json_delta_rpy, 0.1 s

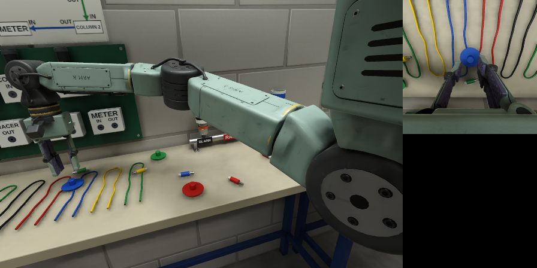R 662 488 73, -1 0 -100, 2 100 0, 34. Base. Camera 109 229 316, 91 -24 -35, -28 -96 -7

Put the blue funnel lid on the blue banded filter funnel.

{}
